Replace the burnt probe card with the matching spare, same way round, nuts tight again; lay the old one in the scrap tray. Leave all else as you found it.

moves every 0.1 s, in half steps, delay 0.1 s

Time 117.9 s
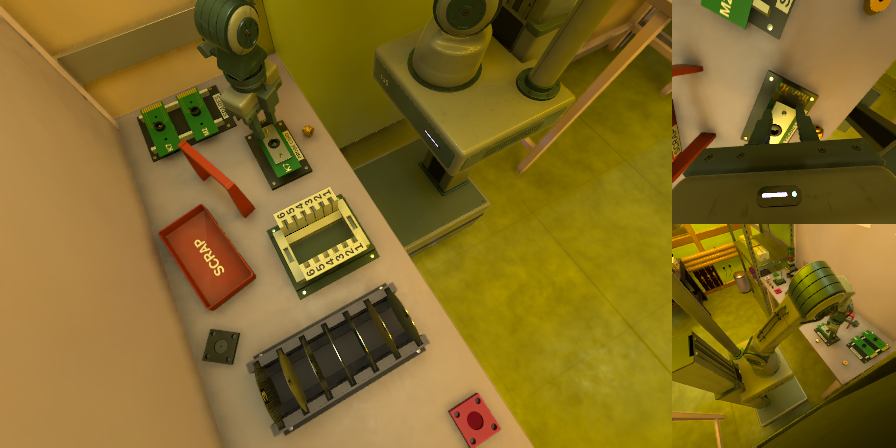C568 R460635358501600499558500581033e502518410

R500500500500614500500
R502500500500616502500
R500498500500614502500
R500498500498614502500
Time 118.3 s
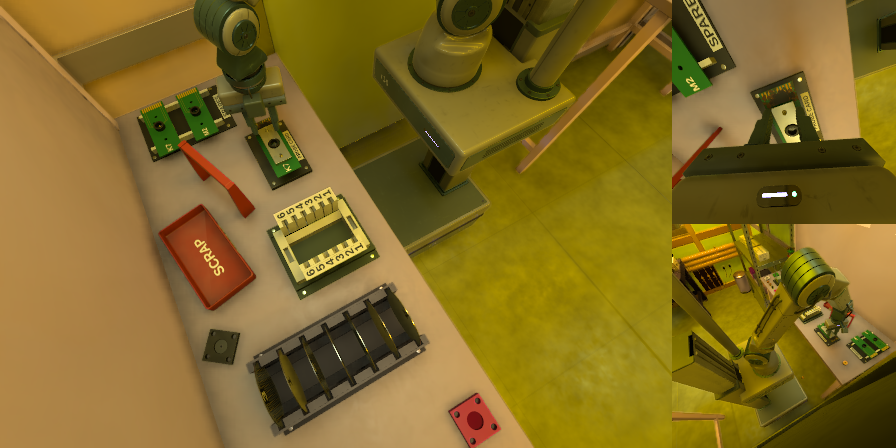C568 R460635358501600500599499511033e506515402

R500500500498614500500
R500500500500614500500
R500500500500614500500
R500498500500614500500
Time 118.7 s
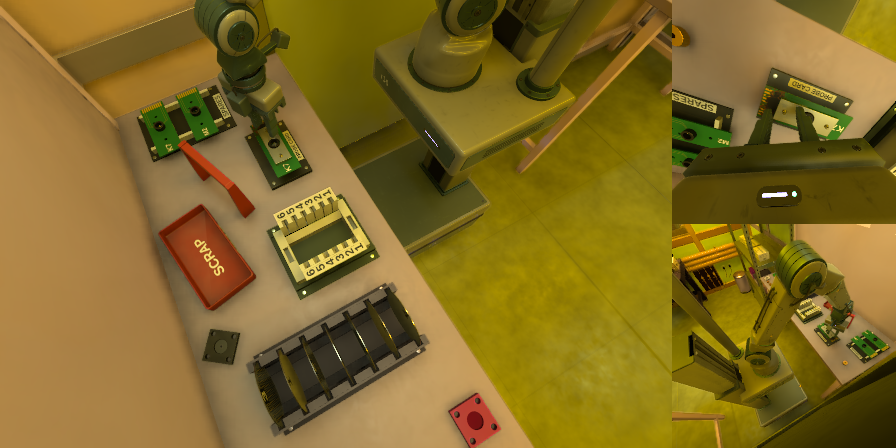C568 R460635358501600500576499435033e509513395

R502498500500614500500
R500500500500614502500
R500500500500614502500e511498480
R500500500498614500500
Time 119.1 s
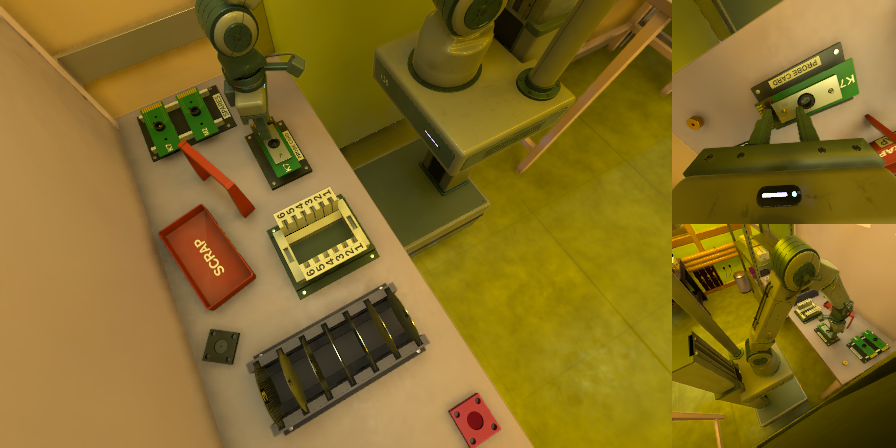C568 R460635358500600500503500400033e512512389

R500500500498608500467
R500500498500572500500
R502500500500532500500
R500502500500506500500
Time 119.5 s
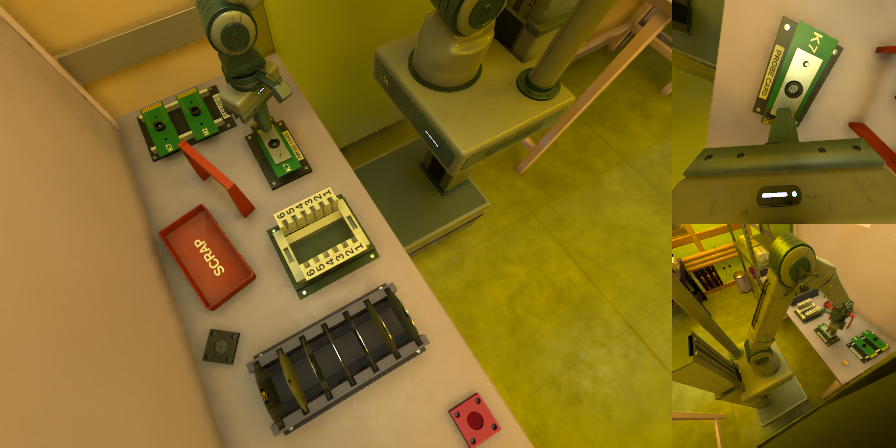C568 R460635358501600500443500418000e514512385

R500500502500488500500
R500500500500448500500
R500500500500408500500
R500500502500388500500
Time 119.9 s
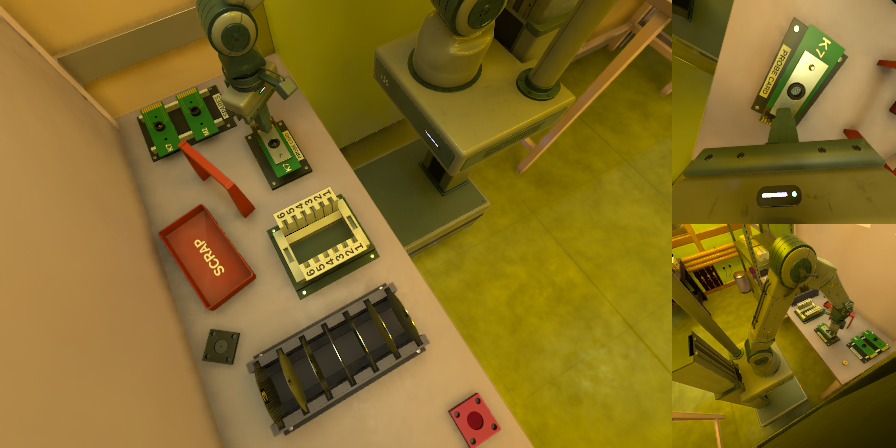C568 R460635358501600499463500407000e514512386

R500500500502386500500
R500500500502386500500
R500500500500386498500
R500500502500386498500
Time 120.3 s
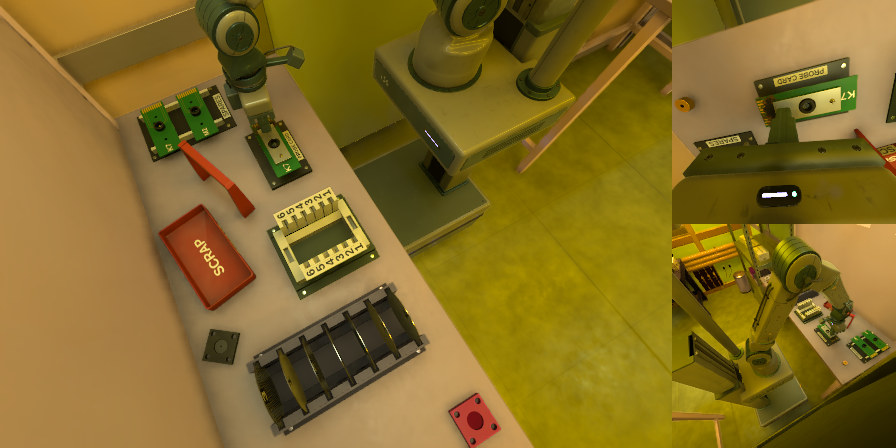C568 R460635358500600500544499410000e512512391

R498500500500386500500e484506533
R500498500500384500500
R500498500502386500500
R500500500502386500500
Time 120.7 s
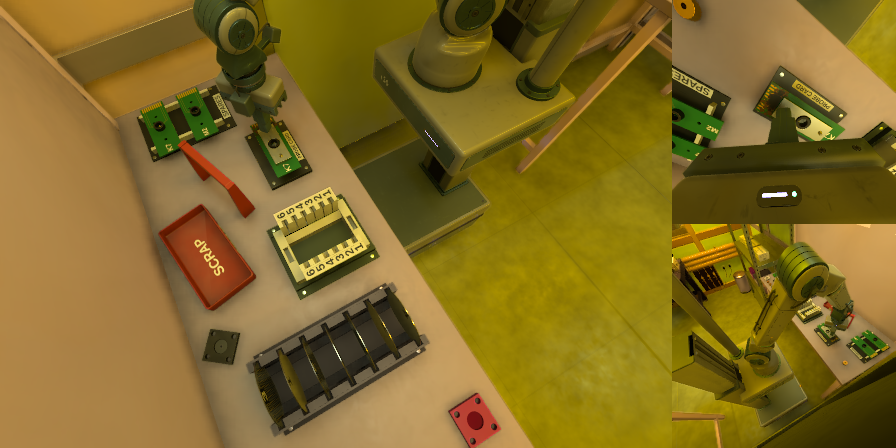C568 R460635358501600499596499472000e509513398

R500500500500386498500
R500500502500386498500
R498500500500386500500e479514538
R500500498500386500500
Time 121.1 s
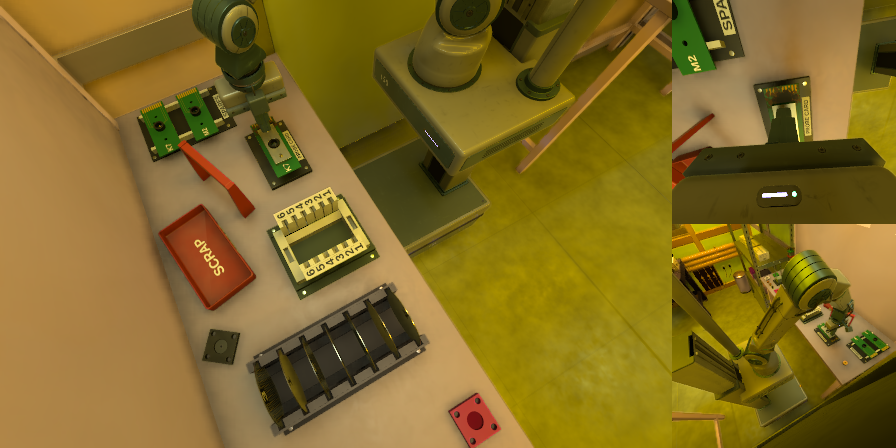C568 R460635358501600499585500552000e505515404

R500500500500386500500
R500500502502386498500
R500500500502386498500
R500500500500386498500
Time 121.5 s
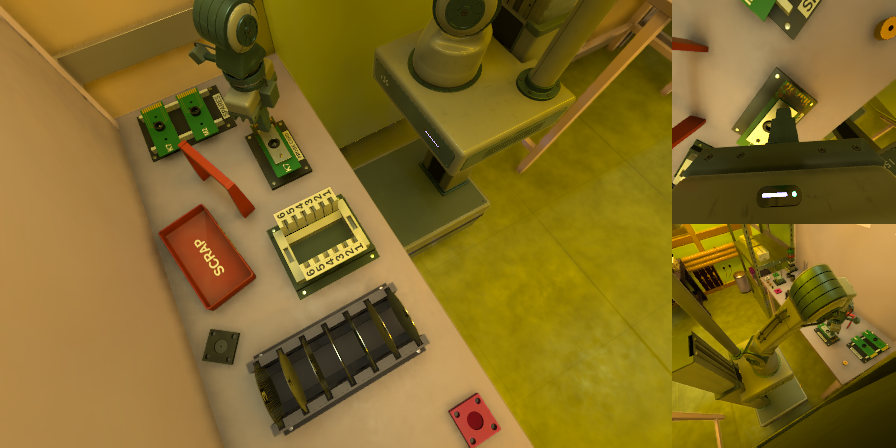C568 R460634358501600500519500598000e501518412

R500500500500392500500e476526544
R500500500500432500500
R500500500500474500500
hold
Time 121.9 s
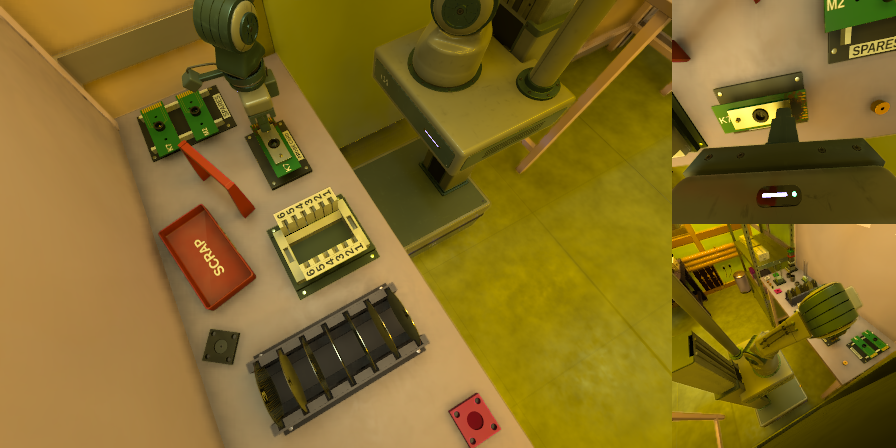C568 R460634358501600500459501591000e497523419

hold
E501502
E511519
E528547
E546576
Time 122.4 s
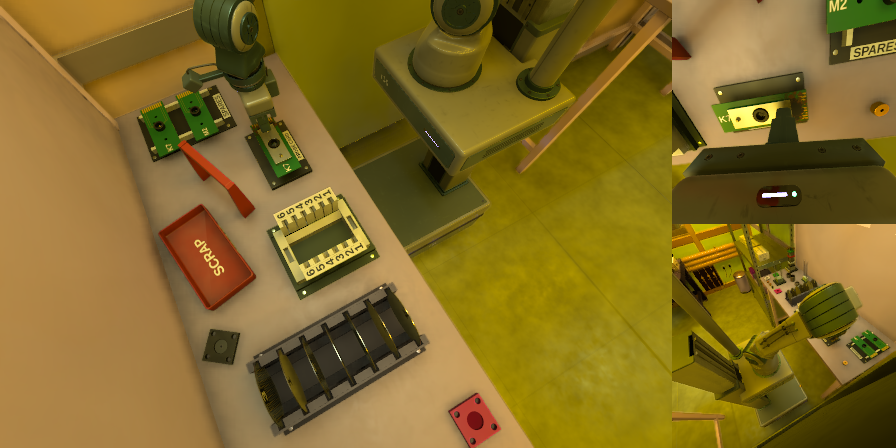C568 R460634358501600500459501591000e497523419

E556592
E552585
E536559
hold
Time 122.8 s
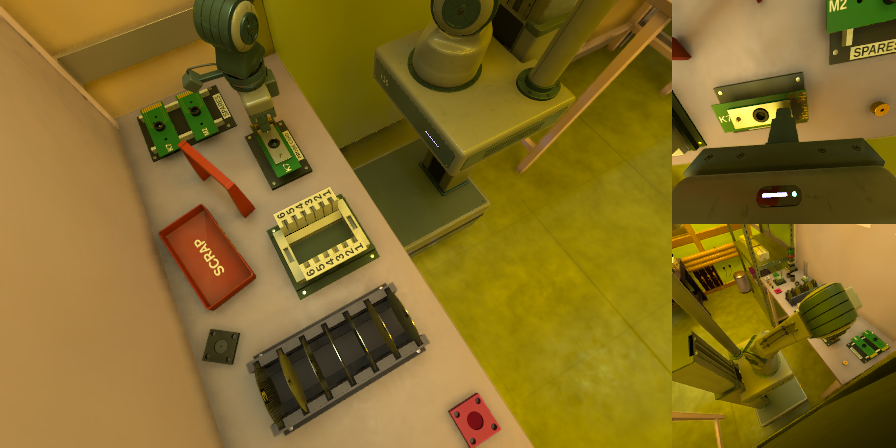C568 R460634358501600500459501591000e497523419

hold
hold
hold
hold
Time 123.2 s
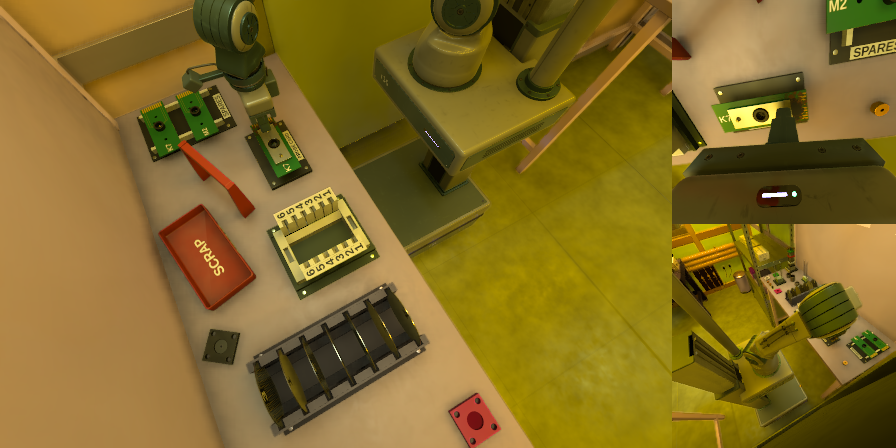C568 R460634358501600500459501591000e497523419

hold
R500486500500504500500
R500472500499514502540
R501468498497538505500
R503476499494564506500
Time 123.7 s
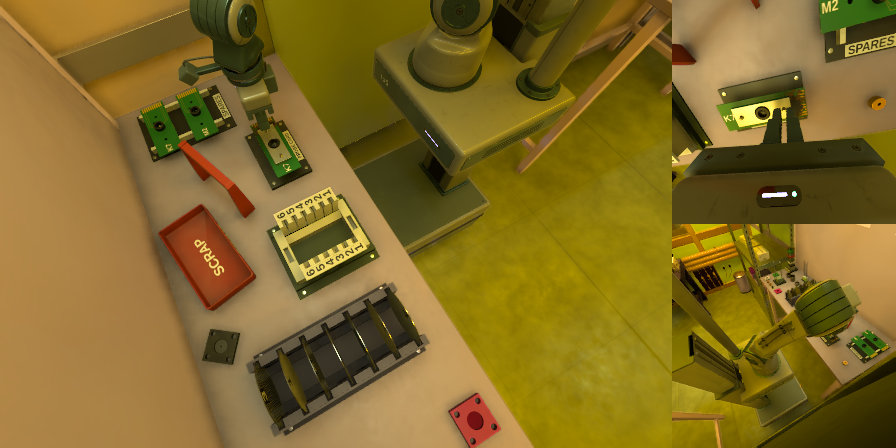C568 R460630358500600499466501594022e499521419

R501480498492580507500
R501480498489588508500
R501478498489590508500
R501478498487590507500
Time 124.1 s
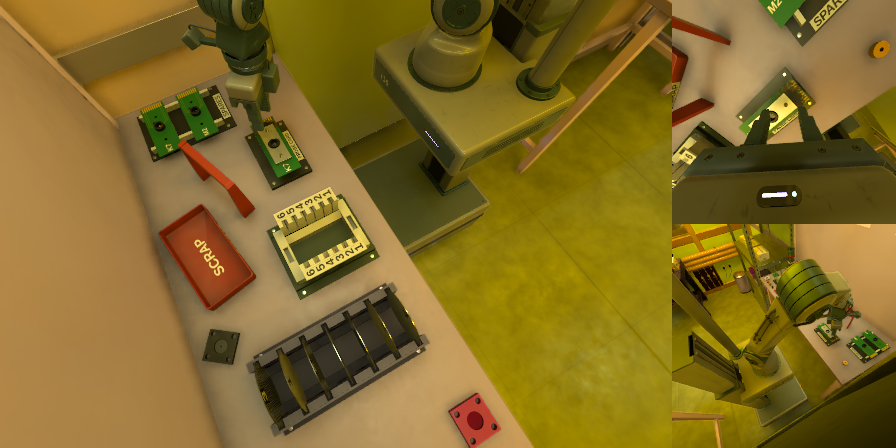C568 R460626358493600495524506597040e508514414

R501478498485590506500
R501478498484590505500
R501478498482590504500
R501478498480590503500
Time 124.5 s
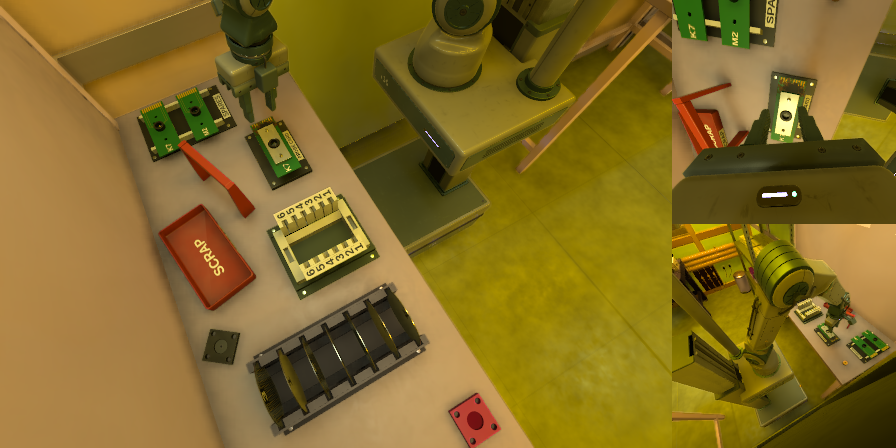C568 R460622357486599492577516561040e518508408

R503480499478588502500
R503480499477588501500
R501478498475588500500
R501478498473588499500
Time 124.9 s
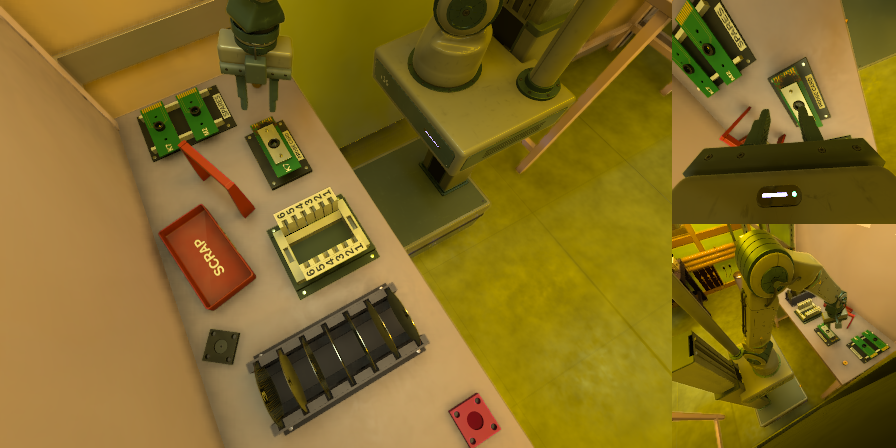C568 R460617357479597488598521499040e528504403

R501480498473582499500
R501482498475574500500
R501486498480556498500
R501490498488538498500
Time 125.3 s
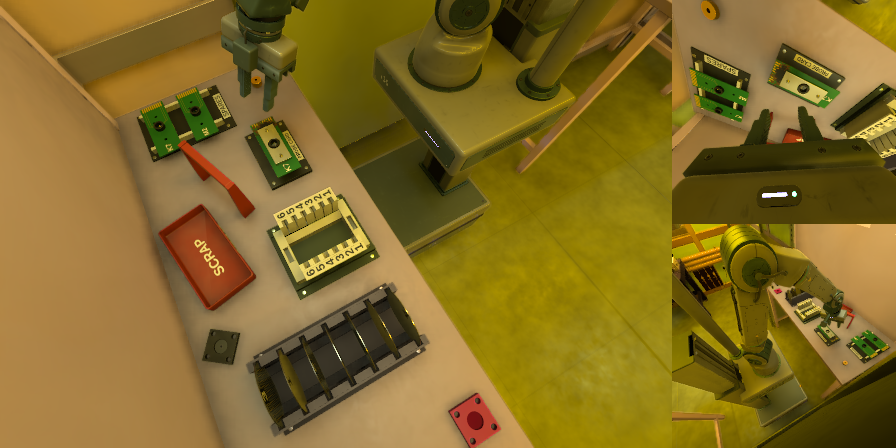C568 R461613357472595485581515443040e536502401

R500496500494520499500
hold
hold
hold
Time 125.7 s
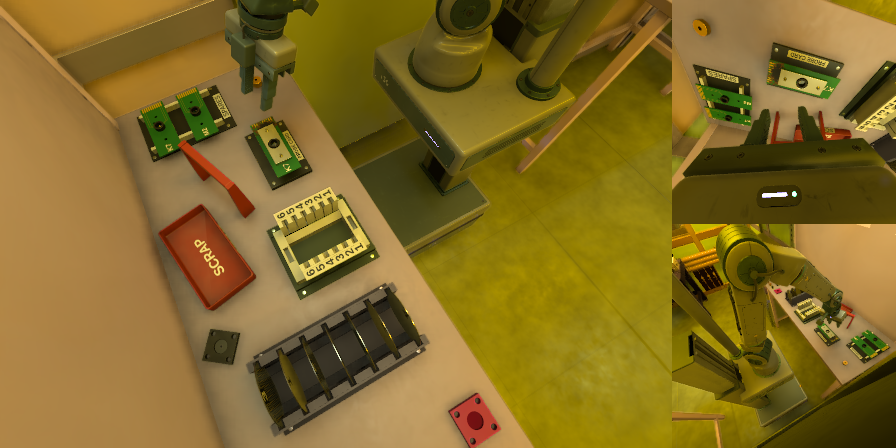C568 R461613357471595485573511433040e538502400

R507500513501502494500
R516500529504504488500
R527500551508508481500
R535502565512512474500
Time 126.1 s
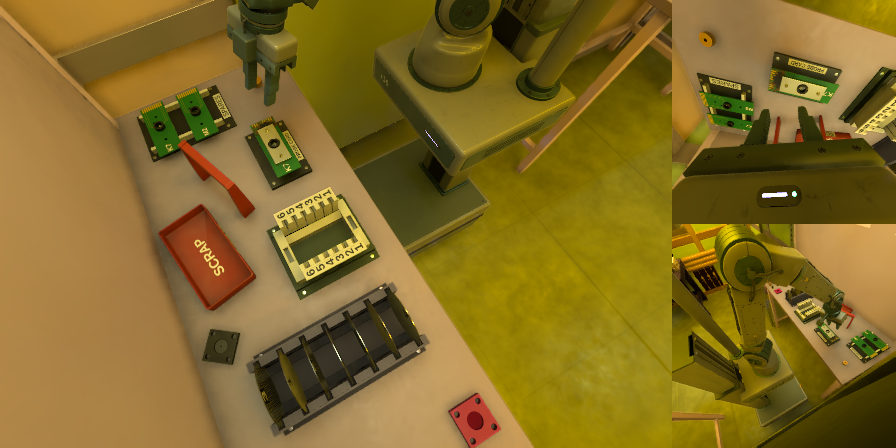C568 R463613361476596487572509431040e538502401

R541502570514512471500
R542502573514512471500
R541500572515512472500
R539500567514512474500
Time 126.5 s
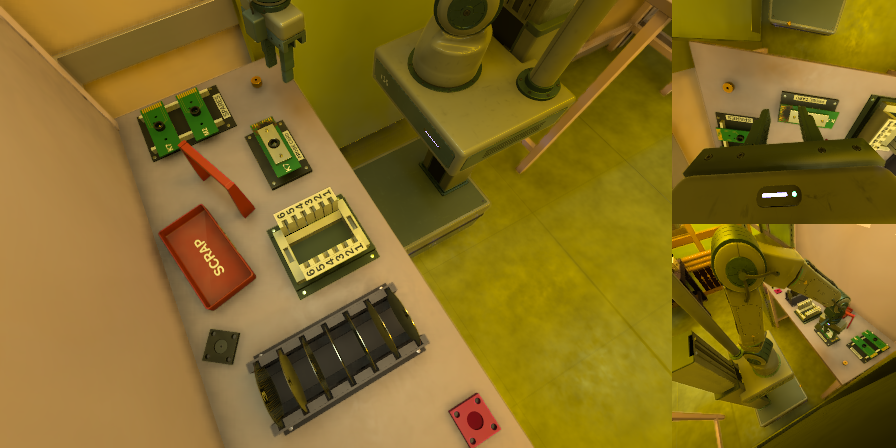C568 R471613376495600497567501426040e540501402

R530500553511510479500
R523500537508508486500
R512500520507504492500
hold
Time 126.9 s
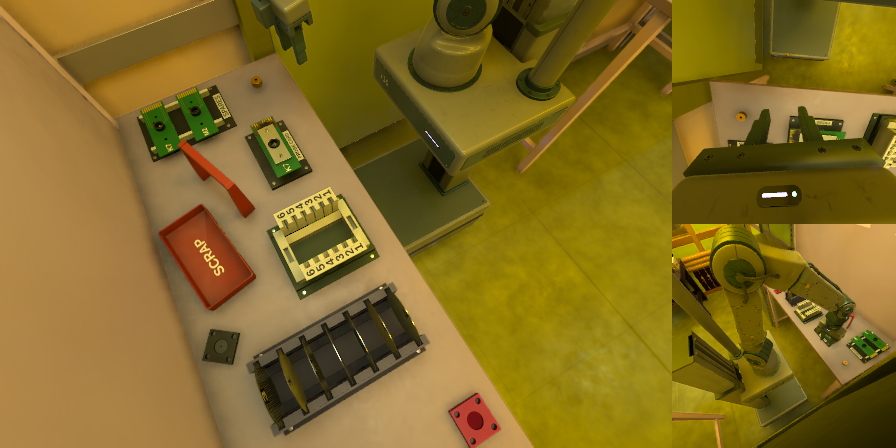C568 R477613385509600504562498422040e540501403

hold
hold
R499500497
R498500495
R499498488498498499500
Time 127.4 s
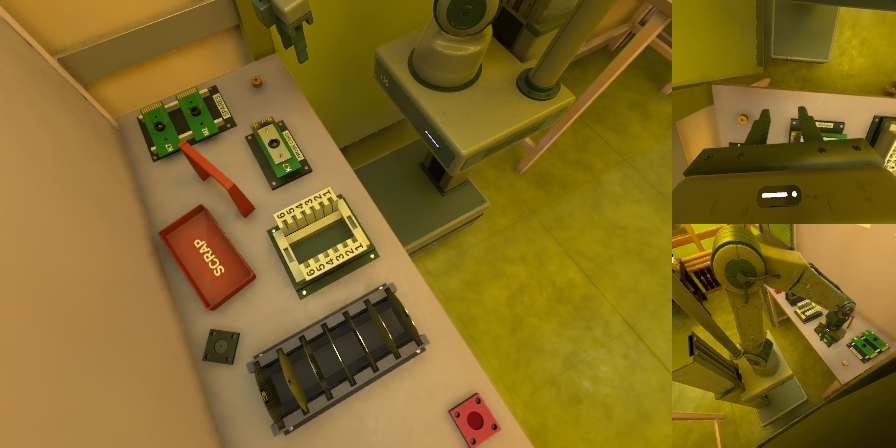C568 R477613386509599506562499422040e540501403

R498498483
R497496476499496497500
R498496470499496497500
R499496463499494497500
